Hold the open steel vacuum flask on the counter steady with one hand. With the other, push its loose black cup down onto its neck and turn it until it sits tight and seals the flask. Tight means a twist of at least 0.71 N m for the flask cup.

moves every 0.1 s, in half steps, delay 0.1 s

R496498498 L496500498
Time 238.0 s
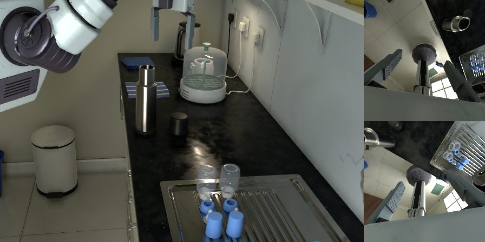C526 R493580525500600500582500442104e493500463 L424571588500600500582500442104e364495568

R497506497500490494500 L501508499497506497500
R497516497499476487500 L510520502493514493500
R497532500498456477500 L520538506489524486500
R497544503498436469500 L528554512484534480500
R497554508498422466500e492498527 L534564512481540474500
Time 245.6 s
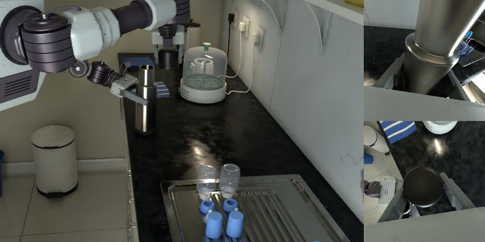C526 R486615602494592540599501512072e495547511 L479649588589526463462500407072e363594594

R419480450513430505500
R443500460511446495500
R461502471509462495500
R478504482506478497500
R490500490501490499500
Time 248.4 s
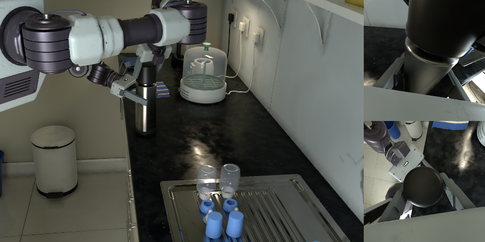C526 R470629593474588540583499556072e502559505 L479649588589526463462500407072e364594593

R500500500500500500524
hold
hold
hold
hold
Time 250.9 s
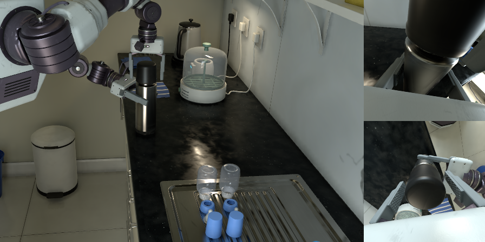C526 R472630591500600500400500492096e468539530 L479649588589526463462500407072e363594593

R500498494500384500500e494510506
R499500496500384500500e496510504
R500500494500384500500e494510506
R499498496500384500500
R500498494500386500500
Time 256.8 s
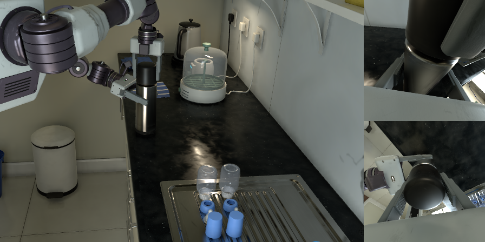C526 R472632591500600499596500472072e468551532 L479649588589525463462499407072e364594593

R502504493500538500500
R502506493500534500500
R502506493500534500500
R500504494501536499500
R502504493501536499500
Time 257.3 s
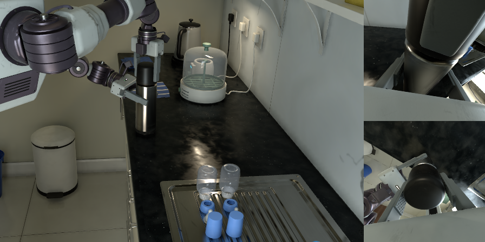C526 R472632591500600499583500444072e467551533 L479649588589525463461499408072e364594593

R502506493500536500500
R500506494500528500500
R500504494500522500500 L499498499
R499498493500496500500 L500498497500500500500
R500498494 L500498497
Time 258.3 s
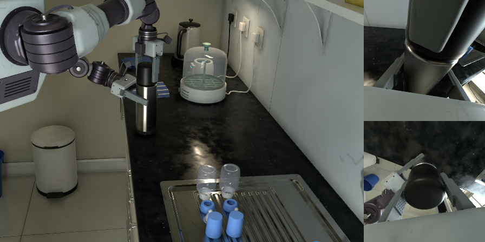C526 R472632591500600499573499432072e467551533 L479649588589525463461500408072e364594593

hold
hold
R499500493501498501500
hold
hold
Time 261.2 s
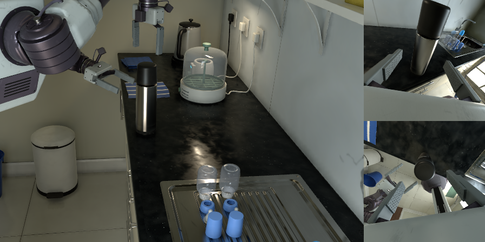C526 R472604591500600500574500433104e459530530 L453642599589525461460499408104e341586598

done
